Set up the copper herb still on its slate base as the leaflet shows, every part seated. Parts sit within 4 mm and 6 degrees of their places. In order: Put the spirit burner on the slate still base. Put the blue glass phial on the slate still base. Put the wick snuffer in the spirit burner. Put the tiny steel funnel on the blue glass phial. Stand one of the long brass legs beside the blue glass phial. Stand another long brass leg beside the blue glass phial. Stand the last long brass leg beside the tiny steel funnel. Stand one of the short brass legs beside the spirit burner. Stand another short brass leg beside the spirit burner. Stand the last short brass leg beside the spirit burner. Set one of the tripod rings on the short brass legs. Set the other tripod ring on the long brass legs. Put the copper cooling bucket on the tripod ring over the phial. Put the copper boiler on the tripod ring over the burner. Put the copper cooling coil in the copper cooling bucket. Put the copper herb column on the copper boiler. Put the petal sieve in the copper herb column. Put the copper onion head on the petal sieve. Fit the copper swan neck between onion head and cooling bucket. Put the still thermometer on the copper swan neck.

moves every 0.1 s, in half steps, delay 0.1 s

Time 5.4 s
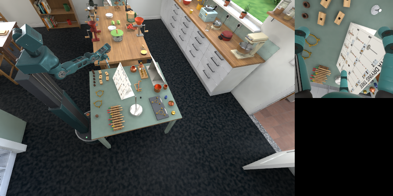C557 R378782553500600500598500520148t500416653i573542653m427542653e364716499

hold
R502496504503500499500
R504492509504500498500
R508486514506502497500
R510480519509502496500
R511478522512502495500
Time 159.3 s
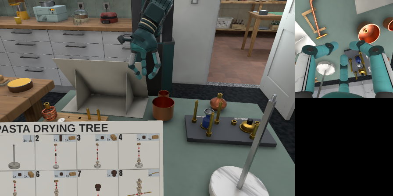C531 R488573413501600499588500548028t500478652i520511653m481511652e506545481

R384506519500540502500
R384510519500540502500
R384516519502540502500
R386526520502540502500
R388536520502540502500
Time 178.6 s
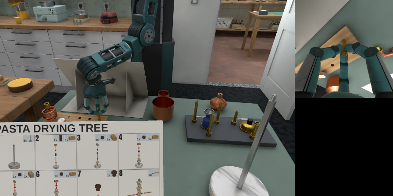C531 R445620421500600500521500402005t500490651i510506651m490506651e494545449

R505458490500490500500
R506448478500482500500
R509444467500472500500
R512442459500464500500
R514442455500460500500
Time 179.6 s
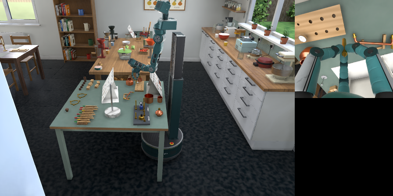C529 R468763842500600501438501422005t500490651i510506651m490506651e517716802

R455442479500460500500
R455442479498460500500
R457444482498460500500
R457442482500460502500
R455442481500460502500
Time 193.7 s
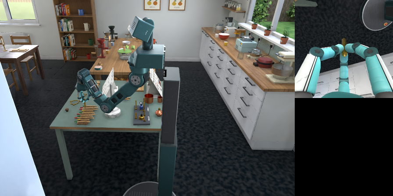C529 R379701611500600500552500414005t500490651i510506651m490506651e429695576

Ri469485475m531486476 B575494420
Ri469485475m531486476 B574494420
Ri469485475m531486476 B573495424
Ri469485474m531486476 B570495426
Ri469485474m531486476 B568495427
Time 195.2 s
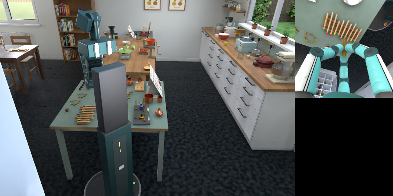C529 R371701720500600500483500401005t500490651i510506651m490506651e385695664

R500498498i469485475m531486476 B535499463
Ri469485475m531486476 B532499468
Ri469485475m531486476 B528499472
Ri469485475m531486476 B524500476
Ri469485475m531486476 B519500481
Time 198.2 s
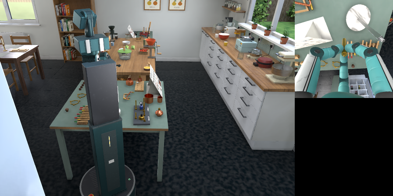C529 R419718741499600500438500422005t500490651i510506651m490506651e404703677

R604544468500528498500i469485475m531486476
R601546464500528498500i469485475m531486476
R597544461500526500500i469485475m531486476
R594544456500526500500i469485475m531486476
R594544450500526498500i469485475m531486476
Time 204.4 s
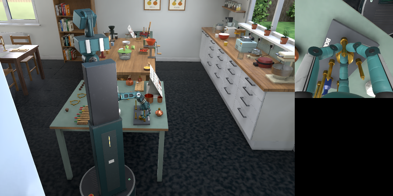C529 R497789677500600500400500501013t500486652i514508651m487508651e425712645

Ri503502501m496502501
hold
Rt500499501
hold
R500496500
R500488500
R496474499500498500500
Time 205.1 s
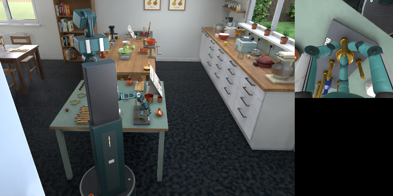C529 R497788677500600500400500501022t500481653i517510652m483510652e425712645

R492456500500496500500
R477444503500492500500t500496500i504502500m497502500
R453442508498484500500t500490500i509505500m492505500
R425450514498476502500t500485500i513508500m487507500
R404462517500472502500t500483500i515509500m484509500
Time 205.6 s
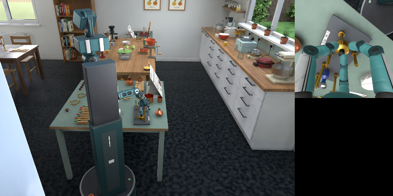C529 R489775679501600500400501490039t500471653i524514652m477514652e415715641

R391474518500470502500t500482500i516509500m484510500
R385480519500470502500t500484500i515509500m485509500
R387482519500470502500
R387482519502470502500
R387482519502468502500
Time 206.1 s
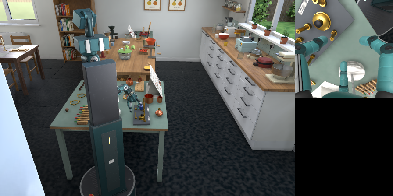C529 R461769684501600500406501465082t500450653i543525652m458524653e399718630

R385482519500468502500
R387482519500470502500
R387480519500470502500
R384480521502470502500
R386482521502470502500
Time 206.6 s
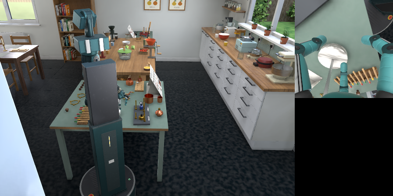C529 R432764688501600500419501441083t500450653i543525652m457525652e394716617

R387482519500470502500
R387482519500470502500
R384482521500470502500
R384482521499470504500
R384480521499468504500
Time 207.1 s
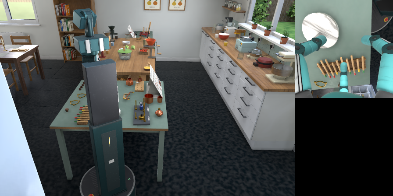C529 R406760693502600500436501424083t500450653i543525652m457525652e401716616

R384480521500468502500
R384480521500470502500
R384482521500470502500
R386482521500470502500
R384480521500470502500
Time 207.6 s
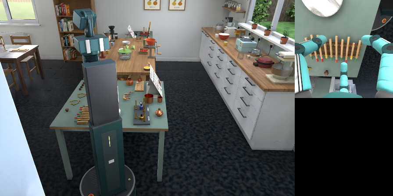C529 R378755698501600500458501409083t500450653i543525652m457525652e400718628

R384480521500470502500
R386480521500470502500
R387480519500470502500
R387480519500470502500
R387480519500470502500
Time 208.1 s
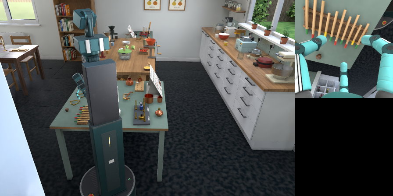C529 R346749703501600500486500401083t500450653i543525652m457525652e386716642

R389478520500470502500
R387478519500470502500
R387480519500470502500
R387480519500470502500
R389478518500470502500
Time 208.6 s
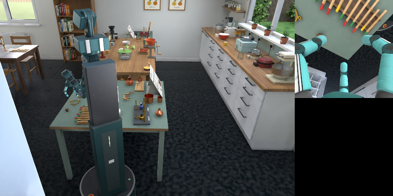C529 R320745708501600500510500401083t500450653i543525652m457525652e368708653

R389478518502470502500
R389480520502470502500
R389480520500470502500
R389478520500470502500
R389478518502470502500
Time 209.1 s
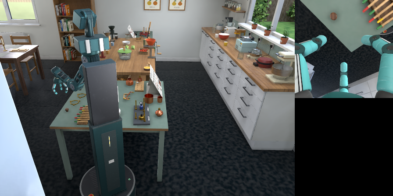C529 R291739712501600499536499407083t500450653i543525652m457525652e349694662

R396480517502472502500
R408484516502476502500
R431488513502482502500
R457492509502488502500
R480496506
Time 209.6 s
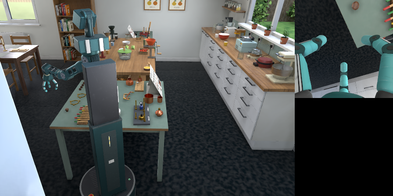C529 R268735716501600500556500417083t500450653i543525652m457525652e334673668

hold
R502500502500500500500
R502500500
hold
B502500498
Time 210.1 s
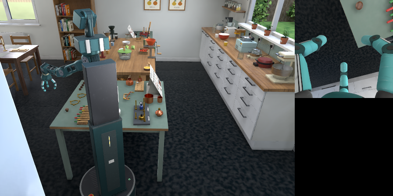C529 R267735717501600500556500417083t500450653i543525652m457525652e333672668

B509500489
B522499473
R500502508 B537499456
B549497442
B557497432
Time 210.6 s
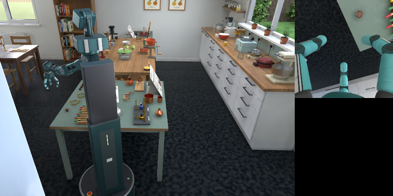C529 R273734742501600501547500412083t500450653i543525652m457525652e334672688

R501506513 B562496425
B563496427
B560496429
B553497438
B543498449
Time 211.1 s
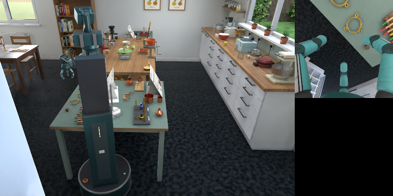C529 R296735797501600500526499403083t500450653i543525652m457525652e344672732

B530498464
R497496493 B516499482
R496494489
R495494487
hold
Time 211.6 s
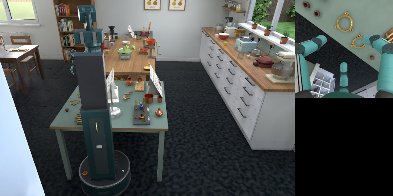C529 R307735815501600500517500401083t500450653i543525652m457525652e348672744

hold
hold
hold
hold
hold
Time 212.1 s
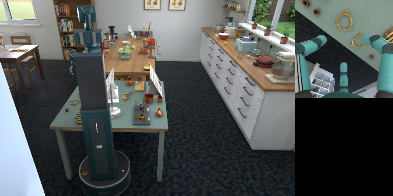C529 R307735815501600500517500402083t500450653i543525652m457525652e348672744

hold
hold
R502490500
R504480501
R508466500
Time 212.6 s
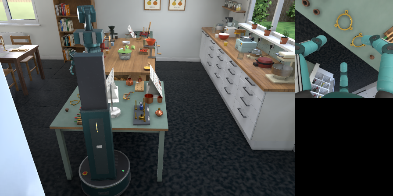C529 R307733815501600500517500401083t500450653i543525652m457525652e348673743

R509458498
R507458497500500502500
R505468497
R504484499
hold
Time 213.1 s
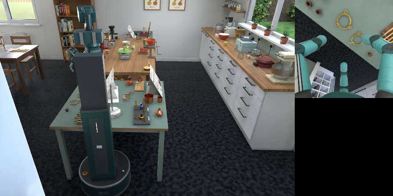C529 R309725814500600500517500402083t500450653i543525652m457525652e349674743

hold
hold
hold
R500504500
R500512500e500512500
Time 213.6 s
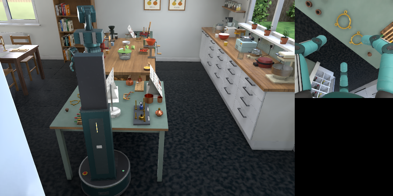C529 R309725814500600500517500402083t500450653i543525652m457525652e349674743

R500522500e500524500
R500530500e500536500
R500538500e500540500
R500548500e500544500
R500554500e500546498
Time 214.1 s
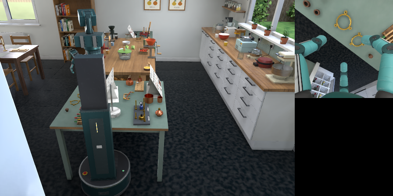C529 R309734814500600500517500402083t500450653i543525652m457525652e349683743

R500554500e500546498
R500548500e500546498
R500544500e500546500
R500546500e500548500
R500548500e500548500
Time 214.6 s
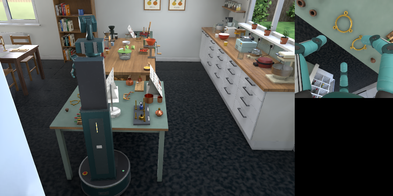C529 R309746814500600500517500402083t500450653i543525652m457525652e349695743

R500546500e500546500
R500544500e500544500
R500544500e500544500
R500544500e500544500
R500544500e500546500
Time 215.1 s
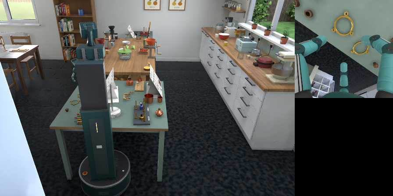C529 R309759814500600500517500402083t500450653i543525652m457525652e349706743

R500542500e500546500
R502544500e500546500
R500546500e500544500
R500546500e500544500
R500544500e500544500
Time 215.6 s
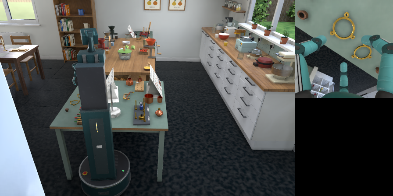C529 R309770814500600500517500402083t500450653i543525652m457525652e349718743

R500542500e500544500
R500542500e500544500
R500542500e500546500
R500546500e500548500
R500548500e500548500
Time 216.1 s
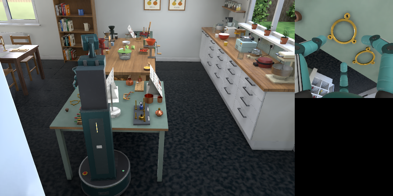C529 R309782814500600500517500402083t500450653i543525652m457525652e349729743

R500548500e500548500
R500548500e500548500
R500544500e500548500
R500536500e500546500
R500526500e500536500
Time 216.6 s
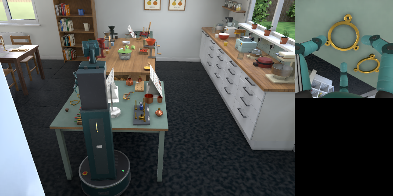C529 R309792814500600500517500401083t500450653i543525652m457525652e349742743

R500516500e500522500
R502508500
hold
hold
hold
hold
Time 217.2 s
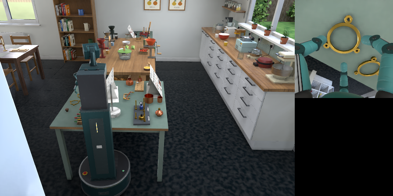C529 R309795814500600500517500402083t500450653i543525652m457525652e349744743

R500516500
R500532500500502500500
R500544500
R500542500
R500532500
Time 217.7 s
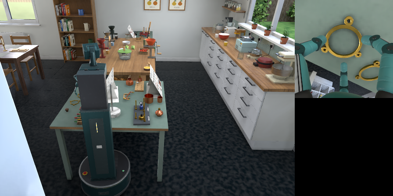C529 R309802814500600500516500401083t500450653i543525652m457525652e349745743

R500518500
R500506502502500500500
R500502500
hold
hold
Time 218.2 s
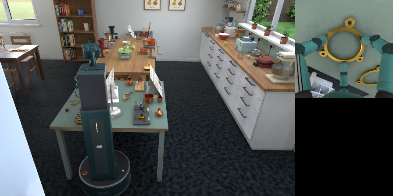C529 R309804815500600500516500401083t500450653i543525652m457525652e349745743

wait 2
R500504500
Rt500503499i498499500m502499500
R500504500t500505499i496498500m504497500
R500506500t500505500
Rt500505500i496498500
Rt500505500i496497500m504497500
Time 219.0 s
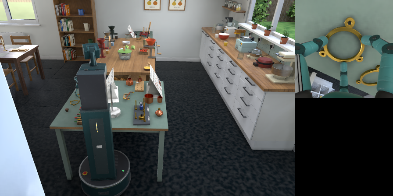C529 R309804814500600500516500401077t500455652i542524652m459524652e349745743

R500508500t500501500
Ri500500501m504497500
R500508500m501500500
Rt500511498i487492498m513492498
Rt500522494i473485492m526485492
Rt500530490i463479486m536479485
R500506500
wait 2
R500504500
R500498500e500492498
R500488500e500484498
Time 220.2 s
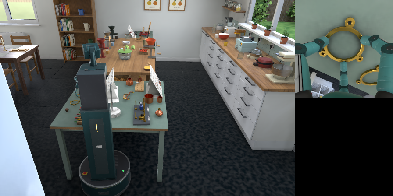C529 R309804814500600500516500401076t500456652i542524652m460523652e349744743

R500476500e500474500
R500462500e500466500
R500452500e500456500
R500446500e500452500
R500440500e500452500
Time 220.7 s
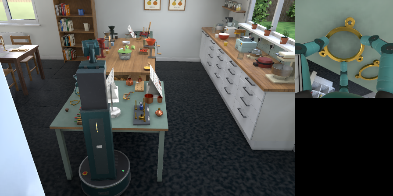C529 R309796814500600500516500401076t500456652i542524652m460523652e349735742

R500440500e500452500
R502446500e500452502
R502450500e500452502
R500452500e500454502
R500454500e498454500
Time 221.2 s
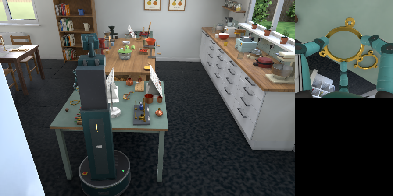C529 R309782815500600500516500401076t500456652i542524652m460523652e349723743

R500454500e500454500
R500452500e500454500
R500454498e500456500
R500454498e500454500
R500452498e500452500
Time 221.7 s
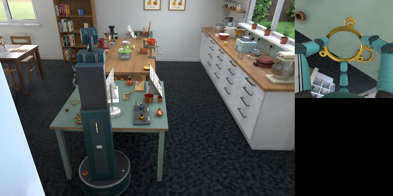C529 R309770814500600500516500401076t500456652i542524652m460523652e349711742

R500450500e500450502
R500450500e500452502
R500454500e500452502
R500452500e500452500
R500452500e500452500
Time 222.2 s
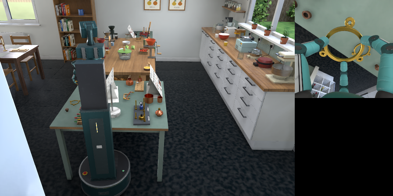C529 R309759815500600500516500401076t500456652i542524652m460523652e349699743

R502452500e500454500
R502454498e500454500
R500450498e500452500
R500450500e498452500
R500452500e500452502
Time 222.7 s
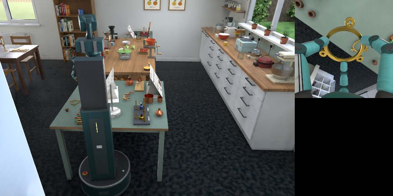C529 R309745815500600500516500401076t500456652i542524652m460523652e349687742

R500454500e500452500
R500458500e500452500
R500464500e500454500
R500472498e500464500
R500480500e500478500
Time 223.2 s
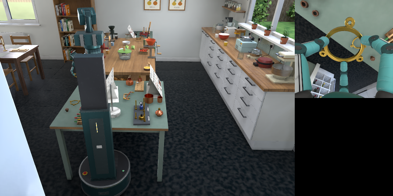C529 R309736815500600500516500401076t500456652i542524652m460523652e349676743

hold
hold
hold
hold
R515490499500506500500
R531486499498512500500
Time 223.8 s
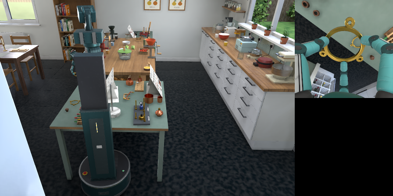C529 R309735815500600500515500401076t500456652i542524652m460523652e350675742

R555486500498522500500
R574488501498530500500
R590490500498538500500
R596488502498540500500
R598488504498540498500
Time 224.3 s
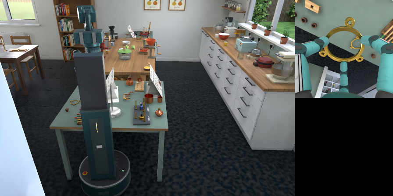C529 R328732815500600499488499401076t500456652i542524652m460523652e358684741

R598488504498540498500
R598490502498540498500
R600490501498540498500
R601490497500540498500
R602492493500540498500
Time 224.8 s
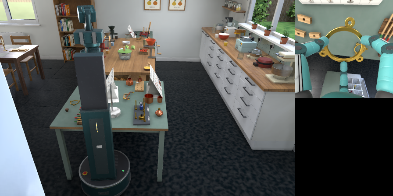C529 R354730815500600499454499411076t500456652i542524652m460523652e368689741

R603492489500540500500
R603492489500540500500
R603492489500540498500
R604496487500540498500
R604496483500540500500
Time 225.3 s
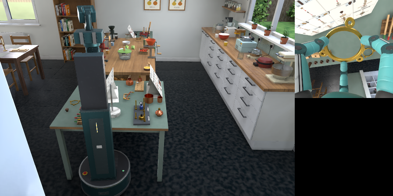C529 R377728813500600499428499430076t500456652i542524652m460523652e379693740

R605496479500540500500
R606498475500540500500
R605500471500540500500
R606502469500540500500
R606504469500540500500
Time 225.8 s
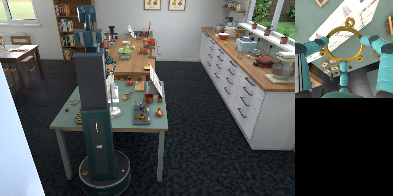C529 R404728807499600500408499460076t500456652i542524652m460523652e391696738

R604506467500540500500
R603508462498540500500
R600510457498540500500
R601512453500540500500
R600516451500540500500
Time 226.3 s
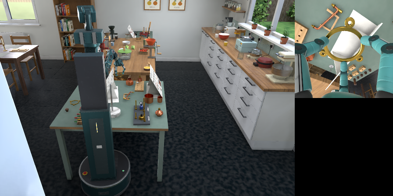C529 R433731796498600500400498498076t500456652i542524652m460523652e403697735

R598518449500540500500
R595520446498540502500
R592522441498540502500
R588524438498540502500
R585526435498540500500
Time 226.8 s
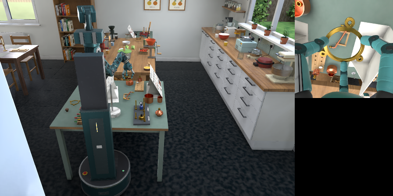C529 R455736783497600500405497530076t500456652i542524652m460523652e415698730

R579528434498540500500
R574530429500540500500
R570530426500540500500
R567530423498540500500
R562528420498540500500
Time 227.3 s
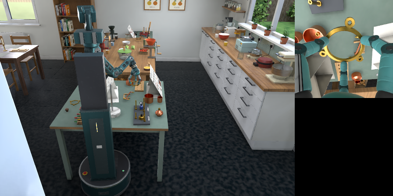C529 R476745763496600501424497564076t500456652i542524652m460523652e425699723

R554528416498540500500
R547528412498540500500
R541526409498540500500
R536524406498540500500
R531522402498540500500
